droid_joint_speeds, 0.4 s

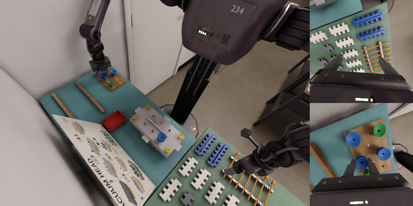R joints 85 94 -128 98 -47 -5 28, 280 -516 55, 0 0 -100, -90 43 0, 37. L joints 110 68 -130 114 -67 -1 -172, 401 329 182, 0 0 -100, -82 57 0, 110. Torso joints 864. Base. Camera 690 57 740, -51 -23 -83, -53 84 9

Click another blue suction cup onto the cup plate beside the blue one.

[0.13, 0.19, 0.38, 0.58, -0.57, -0.23, 0.36, 1.00, 0.00, -0.01, 0.00, -0.01, 0.00, 0.01, 0.00, 0.00, 0.000, 0.000, 0.000, 0.000]
